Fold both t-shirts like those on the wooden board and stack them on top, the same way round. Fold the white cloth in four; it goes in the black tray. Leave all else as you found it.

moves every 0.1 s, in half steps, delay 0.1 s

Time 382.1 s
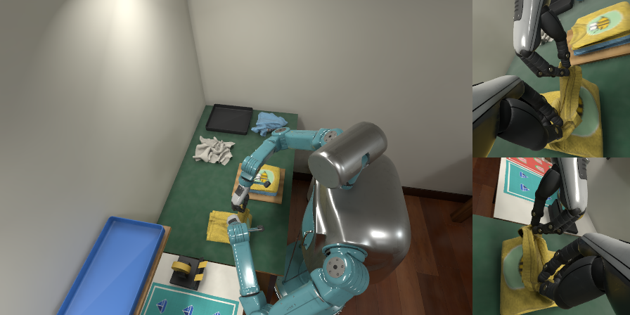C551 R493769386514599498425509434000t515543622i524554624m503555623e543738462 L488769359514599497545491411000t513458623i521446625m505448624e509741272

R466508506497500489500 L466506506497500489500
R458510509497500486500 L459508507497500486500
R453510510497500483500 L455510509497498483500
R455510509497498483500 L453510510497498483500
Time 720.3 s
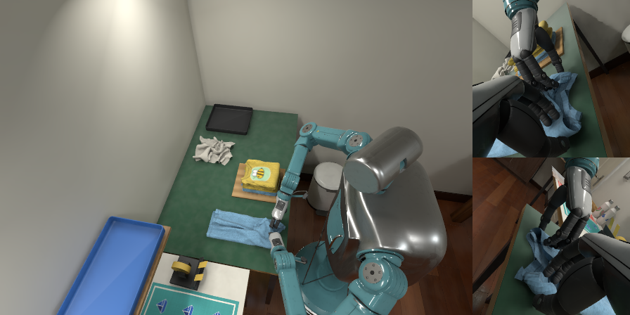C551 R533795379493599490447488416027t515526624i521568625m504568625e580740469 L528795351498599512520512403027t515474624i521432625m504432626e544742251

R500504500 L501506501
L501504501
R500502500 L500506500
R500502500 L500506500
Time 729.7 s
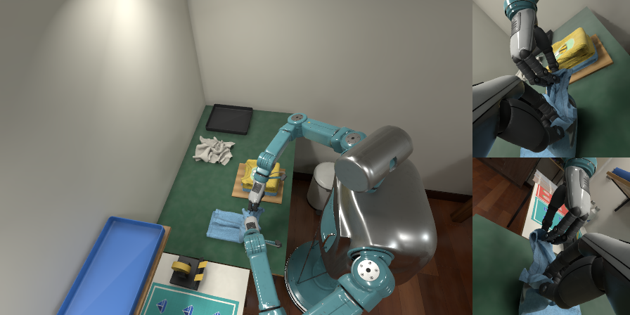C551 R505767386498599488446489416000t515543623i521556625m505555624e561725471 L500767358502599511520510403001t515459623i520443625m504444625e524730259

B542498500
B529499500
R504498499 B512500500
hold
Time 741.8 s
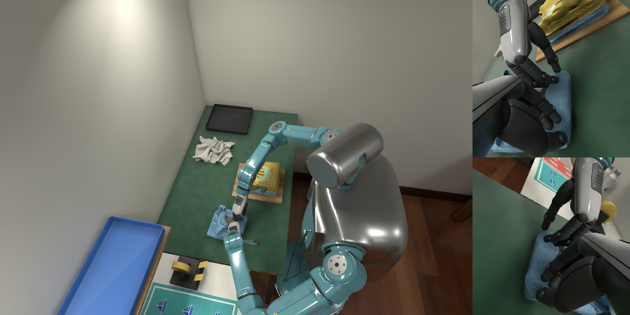C551 R491793388509600499443504418009t515534624i521559625m504559625e541735467 L486793362509600499523497403013t515467624i521439626m504439625e507738270

hold
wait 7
R500492500500500503500 L501492499500500503500
R501484499501500507500 L501482499500500506500
R501474499501500510500e500486508 L500474500500500508500
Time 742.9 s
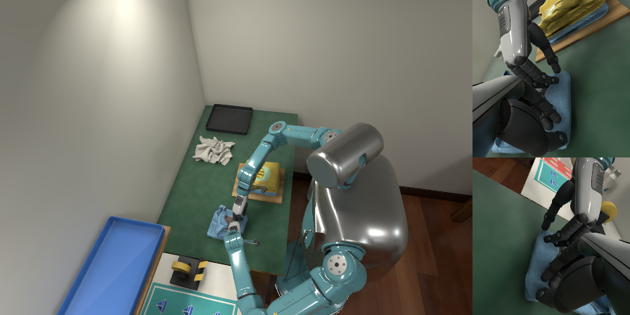C551 R491793388508600498444504418009t515534624i521559625m504559625e541735468 L486793362508600499523497403013t515467624i521439626m504439625e507738270

R499472501501500510500 L499470501501500510500
R487472504503500511500t500498500i500502500m500503500 L489472503503498511500
R476476504503500511500 L476476504503500511500
R476484504501500510500m500502500 L476486504501500510500
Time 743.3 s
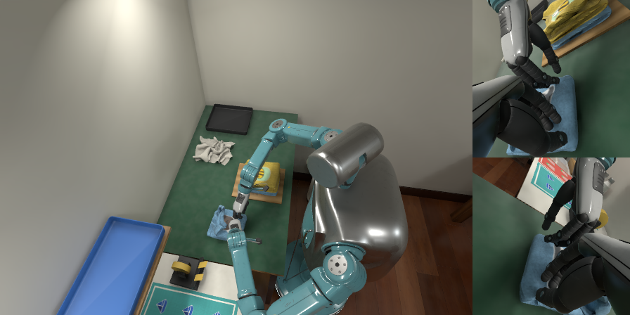C551 R490787388501600500443501418010t515534624i521560625m504559625e541732469 L485787362501600500524499403013t515467624i521439626m504439625e506737269

R486494503
L497500500
L500500500
Rt500498500i500502500m500502500 Lt500501500i500499500m500499500
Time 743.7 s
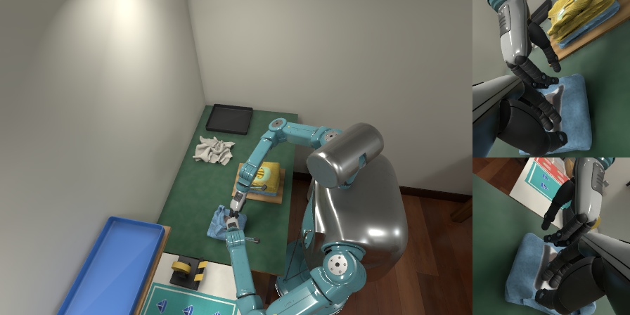C551 R487785389497600501443499418014t515533624i521561625m504561625e540731469 L482785362497600500524501403013t515467624i521439626m504439625e506736269

R496502501 L496502501501500501500t500503500i500498500m500498500
R489506503501500504500 L489506503501500504500t500501500i500499500m500499500
R480510506501500507500t500495500i500505500m500505500 L480510503500500506500t500506500i500495500m500495500
R473512507501500507500 L473512504501500507500
R468510507501500507500 L468510507503502508500t500504500
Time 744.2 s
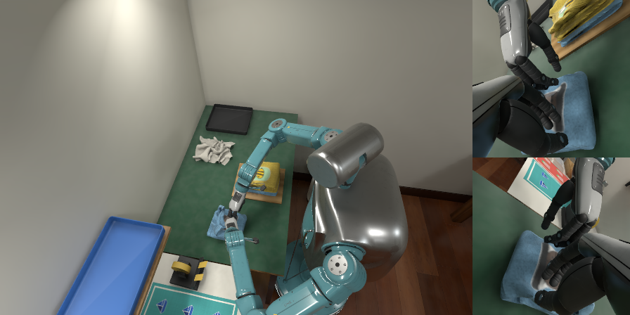C551 R484786389494600501444498417019t515530624i521564625m504564625e540732469 L480786363494600501524502403018t515470624i521437626m504437625e506736270

R466508506501500507500 L465508507501500507500
R465504507501500507500 L465504507500500506500
R465502507500500506500 L466504506501500504500
R466502509500500506500 L466502506501500504500
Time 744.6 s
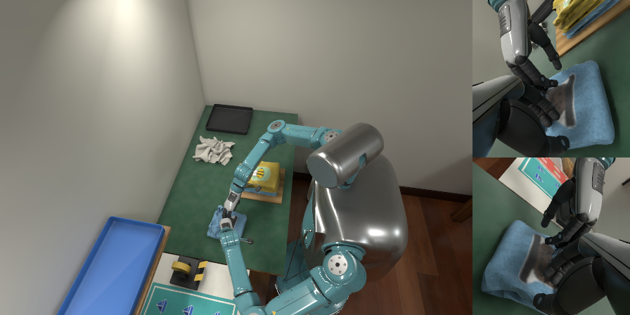C551 R477788391489599502444496417026t515527624i521567625m504568625e539732467 L472788364489599502523504403025t515474624i521433626m504433625e505737272

R465502507 L465500507501500504500
R465502507500500503500 L463500509501500504500
R465502507501500504500 L465500507
R466500509 L465500507500500503500
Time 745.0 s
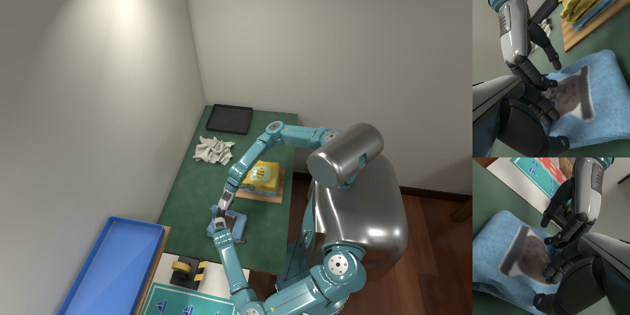C551 R470789392487599502444494417026t515527624i521567625m504568625e536732465 L465789366487599503523506403025t515474624i521433626m504433625e503736275

R465498507500500503500 L465500507500500503500
R465502507500500503500 L465502507501500504500
R466504506501500504500 L468504507501500504500
R466506506501500504500 L466506506500500506500
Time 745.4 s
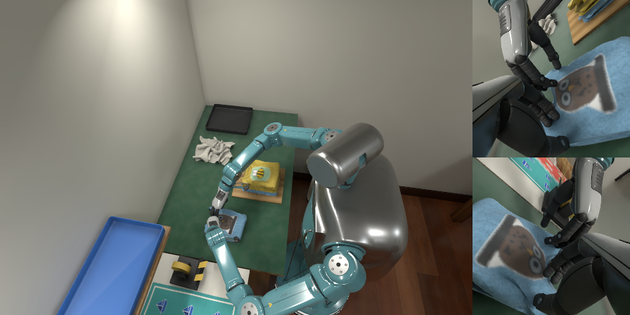C551 R462789394485599503444494417026t515527624i521567625m504568625e533732462 L457789367485599503523506403025t515474624i521433626m504433625e502736279

R465506507501502504500 L466506506500500506500
R465506507501502504500 L465506507
R466506509501500504500 L465506507501500504500
R465506507 L466506506
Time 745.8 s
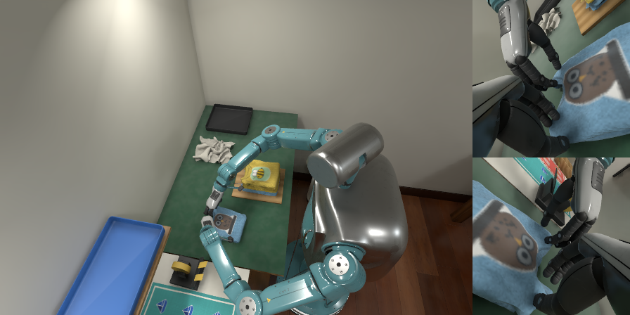C551 R455790395482598504444493418026t515527624i521567625m504568625e531732458 L450790369482598503522507403025t515474624i521433626m504433625e500736284

R465506507500500503500 L465506504500500503500
R466500509500500503500 L465500504500500503500
R469490511500500503500 L466490503
R477480511 L476480499
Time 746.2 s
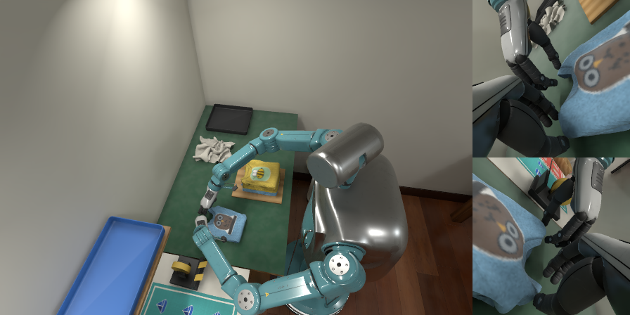C551 R448791397480598504444492417026t515527624i521567625m504568625e528732454 L443791370480598504522508403025t515474624i521433626m504433625e499735289

R490474510499498499500e493482504 L487474496501502499500
R499472510497496497500 L496472490503502497500
R504470510496496496500 L500470489503502494500
R509468508494498497500 L503468489503504494500e494482486
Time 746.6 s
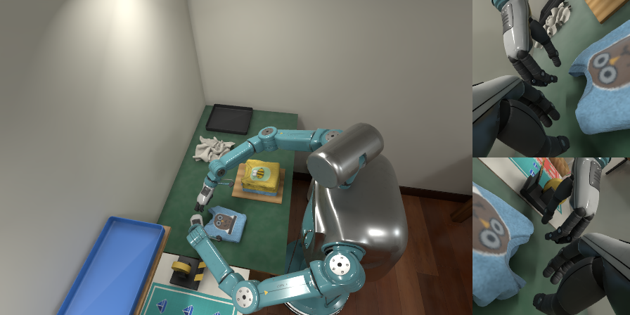C551 R445786399481598502446491417026t515527624i521567625m504568625e526729454 L439786369481598505521509403025t515474624i521433626m504433625e498733289

R510468507494498497500 L506468489503504494500e496482484
R510474507497496497500 L507474490e498486484
R509480506 L507480493503502497500e499492487
R506488503499498499500 L506488494
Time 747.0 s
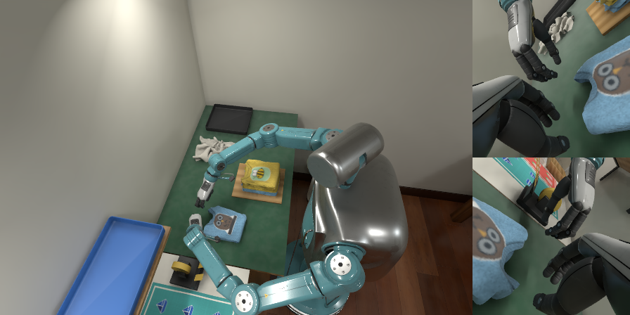C551 R447780400483598499447490416026t515527624i521567625m504568625e528727457 L440780367484598507520510402025t515474624i521433626m504433625e497730286

R503496500499500499500
hold
hold
R507500501497504500500t500499500 L506500500501498499500t500501500i500499500m500499500
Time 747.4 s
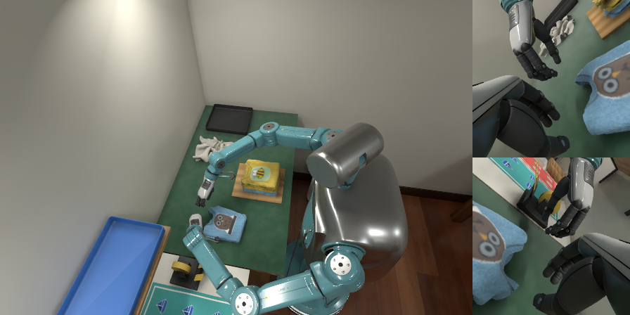C551 R447778401483599498448489416026t515527624i521567625m504568625e528726458 L441778366485599508519511402025t515474624i521433626m504433625e497729285

R516500501494506500500t500498500i500502500m500502500 L514502497504494496500t500502500i500498500m500498500
R524502501491510497500 L523504494507490496500
R528504500489512497500t500497500i500503500m500503500 L527504493508488494500t500503500i500497500m500498500
R530508498487512499500 L528506494511486494500m500498500
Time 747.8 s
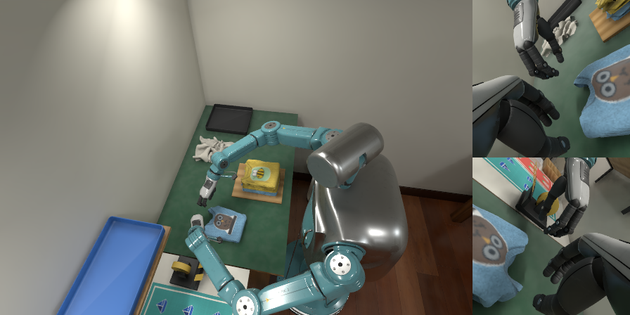C551 R450778401484599495444487418028t515525624i521569625m504569625e530727461 L444778366487599510523513404028t515475624i521432626m504431625e498730282

R531510500487514499500t500497500i500502500m500502500 L528508494511486494500t500502500i500498500m500498500
R530510498489514497500 L528510494510488493500t500502500i500498500m500498500
R530512496489512497500i500502500m500502500 L528512494510488493500m500498500
R531514494490510499500m500501500 L530516496508490494500
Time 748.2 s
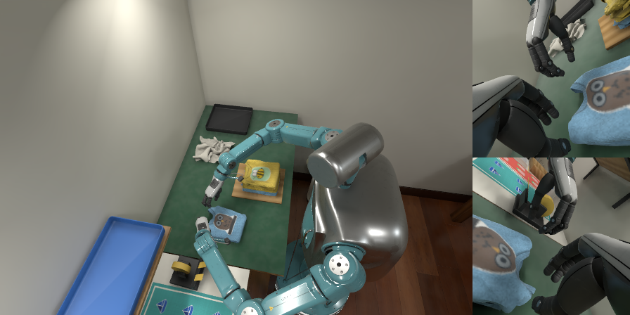C551 R457780400484598488436481426034t515522624i521571625m504571625e536730466 L450780365490598516533519408033t515477624i521429626m504429626e502733275

R532518493493508499500 L533520496506492497500
R531526489 L533528498
R528534489 L530534501
R517538491 L520536503
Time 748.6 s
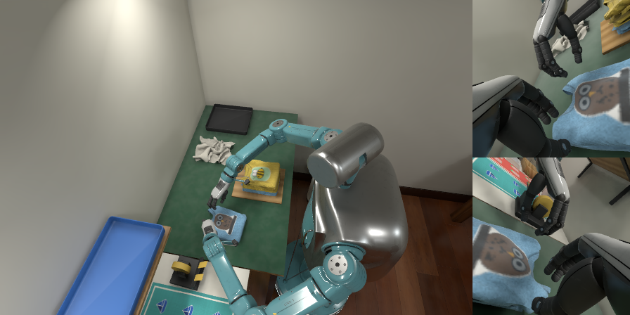C551 R463784399484598484432478431035t515522624i521573625m504572625e541733469 L456784364491598520539522411035t515478624i521428626m504428626e505737271

R507536496e501510496 L510534501
R500528497 L501528501
R499520499 L500522500
R500512500 L500512500
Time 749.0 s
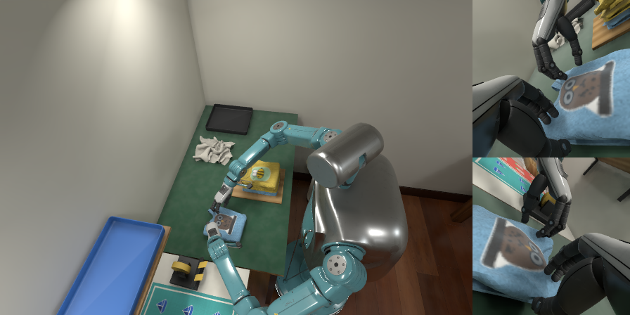C551 R465791397485598484432478430035t515522624i521573625m504572625e542735468 L459791364491598520539522410035t515478624i521428626m504428626e507740271

hold
hold
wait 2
R501506499 L499504501
R501510499 L500510500
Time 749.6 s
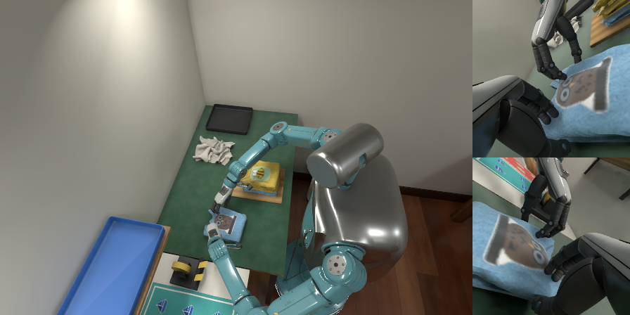C551 R465792397485598484432478430035t515522624i521573625m504572625e542736468 L459793364491598520539522410035t515478624i521428626m504428626e508741272

R503514497 L500514500501500499500
R503512500 L500512500
R503508500 L500508500
R500504500499500501500
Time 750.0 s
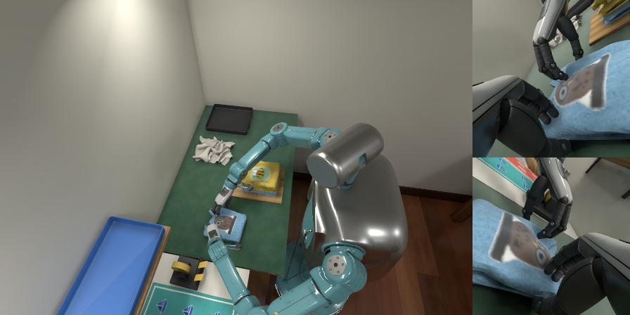C551 R466795397485598484432478430035t515522624i521573625m504572625e542737467 L459795365492598521539522411035t515478624i521428626m504428626e508742272

hold
R500500500
Ri500499500
R500502500i500499501 L500502500
R500504500 L500504500
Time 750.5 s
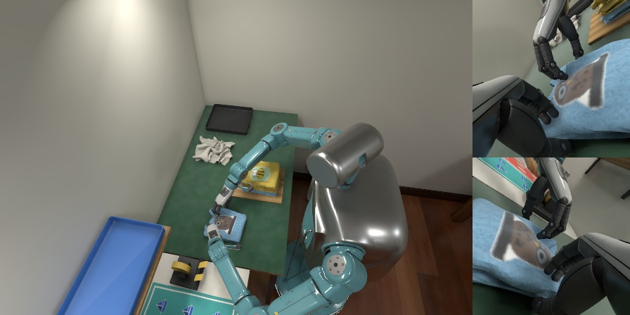C551 R466795397484597484432477431036t515522624i521573625m504572625e543737467 L459795365492597521539522411035t515478624i521428626m504428626e508742272

R499506499 L500508503
L500508503
R500504500 L499508501
R500506500 L500510500
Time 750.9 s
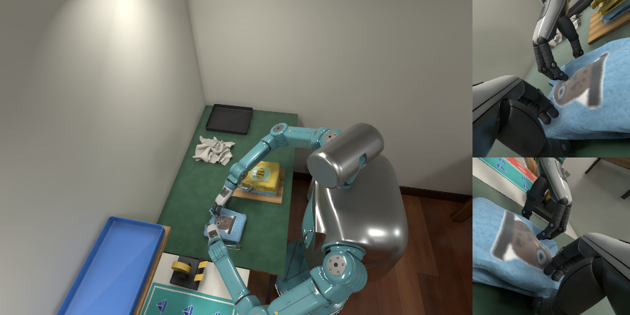C551 R466796397484597483432477431035t515522624i521572626m504572625e543738467 L459796365491597521539522411035t515478624i521428626m504428625e508742273

L500510500
Ri500500499 L500508500
R499508499t501499501 Lt501500501
hold
R500508500
R500508500 L500510500
Rt501499500
hold
R500506500t501498500
Rm500501500
hold
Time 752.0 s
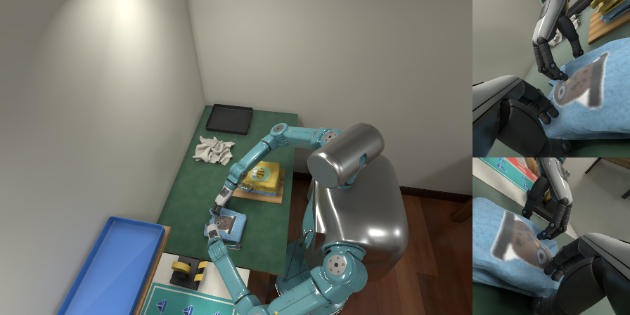C551 R466796397484597484432477430036t515522624i521572625m504572625e542738467 L459796365492598520539522411035t515479625i521428626m504428625e508742273

Rt500501500i500498500m500499500 L500510500501500501500t501498500i500501500m500501500
R499508499t500504500 Lm500502500
R499508499499500501500t501510498i500495499m500497499 L499510501504500501500t500496500i500503500m500503500
R499508499497500503500t501517496i500491498m500495498 L500508503504500501500t500494499i500503499m500502499
R499506499497500503500t502522494i500486497m500492498 L500510503504500501500t501488498i500507499m500503499
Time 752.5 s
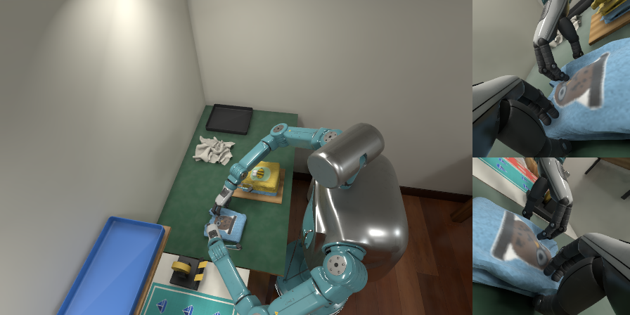C551 R466796396483597483432476431028t515527623i521570625m504570625e543738467 L459796365491597522539524411032t515478625i521430625m504430625e508742273

R499504499497500503500 L500508503506500503500t501481495i500511497m500506498
R499506499497500503500t501511496i499490497m500494499 L499506501t502478493i500514496m500507498
R499506499497500503500t501506498i499492498m500495500 L496504501504500501500i500512496m500507498
R499506499t501506498i499491498 L497504503504500501500t501490497m500506499
